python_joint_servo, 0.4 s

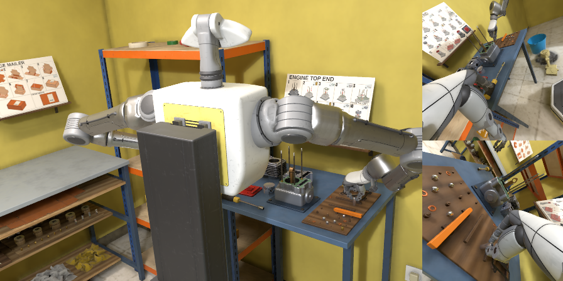R joints 54 52 -90 72 -31 23 61, 665 -198 45, 38 6 -92, 1 100 6, 1, tips 17 39 134, 17 62 136, 7 48 68, -11 46 61. L joints -29 75 -15 141 44 -37 7, 338 355 119, 0 0 -100, -75 67 0, 104, tips 9 10 133, 25 -112 135, 6 -113 135, -11 -113 131. Torso joints 882. Base. Camera -814 -707 817, 73 61 -31, 62 -78 -8
right.servo_j([0.943, 0.910, -1.579, 1.263, -0.535, 0.396, 1.064])
right.gripper.move(0.001)
right.move_thumb(0.017, 0.039, 0.134)
right.move_index(0.017, 0.062, 0.136)
right.move_middle(0.007, 0.048, 0.068)
right.move_ring(-0.011, 0.046, 0.061)
left.servo_j([-0.512, 1.314, -0.253, 2.461, 0.767, -0.647, 0.120])
left.gripper.move(0.104)
left.move_thumb(0.009, 0.010, 0.133)
left.move_index(0.025, -0.112, 0.135)
left.move_middle(0.006, -0.113, 0.135)
left.move_ring(-0.011, -0.113, 0.131)
torso.move(0.882)
base.move(0.000, 0.000, 0.000)

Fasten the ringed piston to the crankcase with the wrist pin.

right.servo_j([1.003, 0.953, -1.617, 1.327, -0.541, 0.385, 1.145])
right.gripper.move(0.000)
right.move_thumb(0.018, 0.048, 0.131)
right.move_index(0.018, 0.053, 0.133)
right.move_ring(-0.012, 0.046, 0.060)
